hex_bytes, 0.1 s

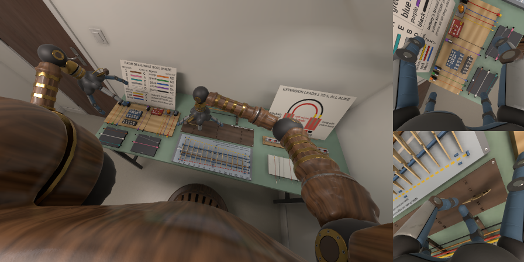R 24 756 475, 1 100 -2, 3 2 100, 8, tips 0 -14 179, 146 0 158, 0 14 179, -146 0 157. L -486 572 560, 31 94 13, 79 -18 -59, 195, tips 0 110 179, 110 0 179, 0 -110 179, -110 0 179. Base. Camera 1635, 0 87 50, 100 0 0

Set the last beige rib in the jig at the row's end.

8A18728198067FB8ACF53800800800800800800800800800800800800800800800800800800000800800800800800800800800800800800800800800800
